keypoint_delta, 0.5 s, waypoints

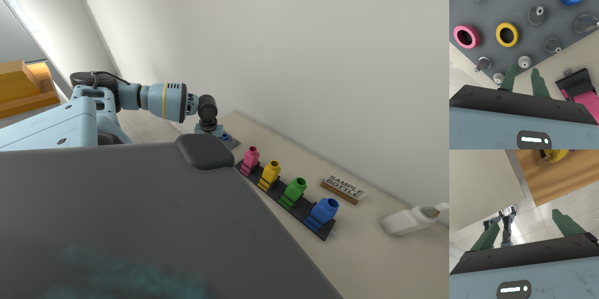R 413 308 -252, 1 100 0, 52 -1 -85, 110. L -64 491 474, -1 100 0, 100 1 -9, 32. Base. Head 58 47. Camera 559, 0 73 69, 100 0 0

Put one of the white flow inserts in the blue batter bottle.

R501501500499498502498500502 L501538500499501502499500502 B500500500
